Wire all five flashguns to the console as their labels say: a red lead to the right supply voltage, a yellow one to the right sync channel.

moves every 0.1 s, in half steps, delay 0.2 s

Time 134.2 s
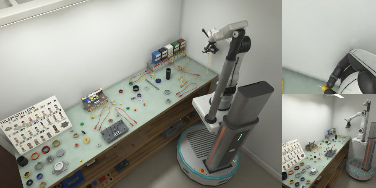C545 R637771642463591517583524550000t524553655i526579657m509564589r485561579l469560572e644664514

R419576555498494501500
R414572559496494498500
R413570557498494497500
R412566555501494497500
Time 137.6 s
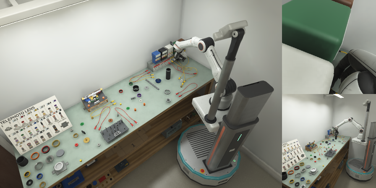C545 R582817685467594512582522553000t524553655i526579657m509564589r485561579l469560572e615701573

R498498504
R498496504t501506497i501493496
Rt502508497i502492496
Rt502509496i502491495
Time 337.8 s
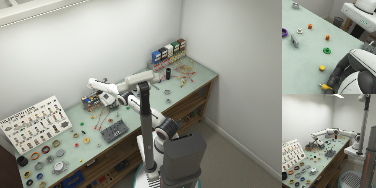C545 R420823539511597521572507431000t525553654i526580656m509561593r486558584l470558575e461735478

R493426486502494503500t501504499m500502498r499502498
R486408475503488505500m500502498r499502498
R482392469505484504500t501505498i501495498
R480384465506482506500t501507497i501494497r500502499
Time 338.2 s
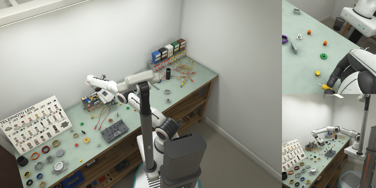C545 R417805536506597524577511437000t524553654i526580656m509564589r486560580l469559573e462722474

R479386464508480509500i501493497
R481384467509480511500t502509496i502492496
R482382469509480511500t502509496i502491495
R487384477512480511500t502510495i502490494
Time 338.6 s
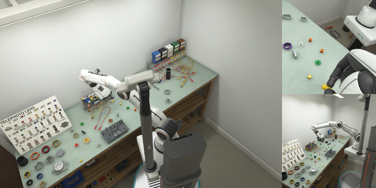C545 R411782530496595530583520448000t524554654i526579656m509564589r486561580l469559572e467703464

R494382487514482515500
R503382501515486516500t502510495
R510382515515488516500
R518388531514490515500t502507497i501493497
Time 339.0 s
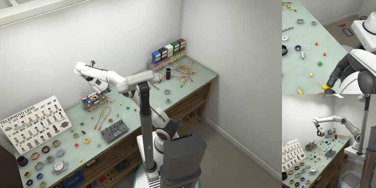C545 R408756528481590539587534463000t524554654i526579656m509564589r486561580l469559572e476688454

R525394546516492513500t502504498i501495498
R527404549516496513500t502505498
R527418545516498513500t501504499
R523434535514498510500t501506498i501494497
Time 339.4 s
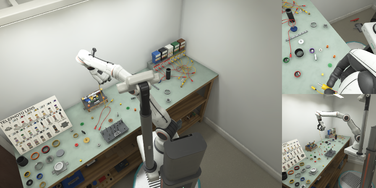C545 R412733538469583547584547473000t525554654i526579657m509564589r486561580l469559572e484681451

R518450524512498507500t501507497i501493496
R513462516509498503500t502506497i501494497
R510470512507498503500t502505498i501495498
R509474511505498504500
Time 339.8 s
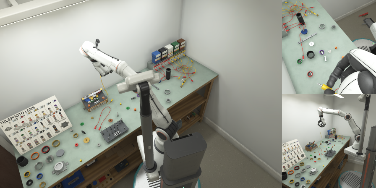C545 R416721544464577553582553479000t525554654i526579656m509564589r486561580l469559572e489678450

R508476509505500504500t501505498
R509476506507500503500
R508476504507498503500
R508476504505498504500
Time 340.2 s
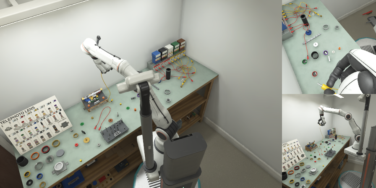C545 R417716547461574555581556482000t525554655i526579657m509564589r486561580l469559572e490677450

R506476506504498502500
R506476506504498502500
R506476506505498504500
R508474504507498503500
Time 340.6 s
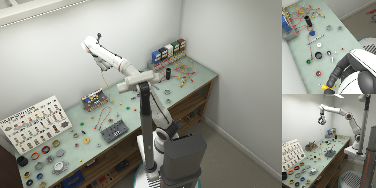C545 R418710548459571557580558485000t525554655i526579657m509564589r486561580l469559572e492676449

R507474503
R507476503504498502500
R508476504505498504500
R508474504505498504500
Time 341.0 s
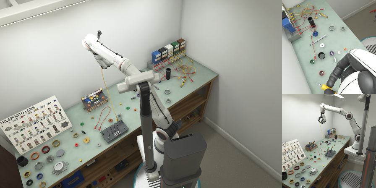C545 R418705550457568559579560489000t525554655i526579657m509564589r486561580l469559572e493675448

R507474503505498504500
R504474502507498503500
R506474501507498503500
R506474501
